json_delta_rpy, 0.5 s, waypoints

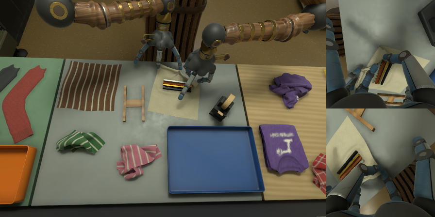R 331 -94 35, 45 -7 -89, -89 8 -45, 0, tips 0 -10 178, 119 0 176, 0 9 177, -118 0 176. L 420 92 57, 0 1 -100, 57 82 1, 27, tips 0 23 177, 145 0 158, 0 -24 177, -145 0 158. Base. Camera 890 -125 800, -37 7 -93, 1 100 7

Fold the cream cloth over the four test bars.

{"right": {"position": {"x": 0.0, "y": 0.1, "z": 0.0}, "thumb": {"thumb_x": 0.0, "thumb_y": 3.3, "thumb_z": -2.1}, "index": {"index_x": -0.1, "index_y": 0.0, "index_z": 0.1}, "middle": {"middle_x": 0.0, "middle_y": -4.1, "middle_z": -2.5}, "ring": {"ring_x": 0.3, "ring_y": 0.0, "ring_z": 0.4}}, "left": {"position": {"x": -0.8, "y": -2.0, "z": -27.6}, "rotation": {"roll": -0.1, "pitch": -0.1, "yaw": -0.1}, "grip": 0.16, "thumb": {"thumb_x": 0.0, "thumb_y": 2.6, "thumb_z": 1.9}, "index": {"index_x": 0.3, "index_y": 0.0, "index_z": 0.2}, "middle": {"middle_x": 0.0, "middle_y": -2.5, "middle_z": 2.3}, "ring": {"ring_x": -1.4, "ring_y": 0.0, "ring_z": -0.8}}}
